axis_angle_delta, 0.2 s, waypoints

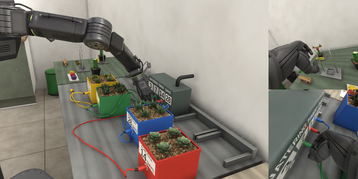R 522 -526 851, 49 2 -87, -52 -79 -31, 4, tips 15 27 90, 15 51 91, 5 36 60, -8 34 52, -18 33 47. L 553 260 1071, 53 -33 -78, -84 -12 -53, 14, tips 14 -20 91, 14 -58 91, 5 -37 63, -8 -34 56, -18 -32 50. Base. Camera -305 -1021 1300, 75 54 -38, 59 -81 1

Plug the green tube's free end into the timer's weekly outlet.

right position: -0.3 0.0 0.4; rotation: -0.24 0.96 -0.16 0.5; gripper: 1.3; thumb: 0.0 -0.5 0.1; index: -0.1 0.6 0.0; middle: 0.0 0.0 0.2; ring: 0.0 0.0 0.1; little: 0.1 0.0 0.0
left position: 0.1 0.0 -0.1; rotation: -0.45 0.37 -0.82 0.3; gripper: 1.5; thumb: 0.0 0.1 0.0; index: 0.0 -0.1 0.0; middle: 0.0 0.0 -0.1; ring: 0.0 0.0 0.0; little: -0.1 0.0 0.0
base: 0.0 0.0 0.0
